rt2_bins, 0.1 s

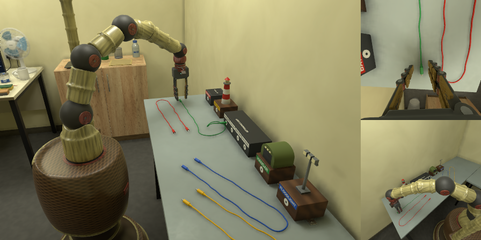R 379 594 845, 2 1 -100, -91 -41 -2, 44. Base. Camera 585 -881 1452, -13 88 -46, 99 14 -1

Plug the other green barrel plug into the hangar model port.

0 127 130 125 128 128 130 204 128 128 128
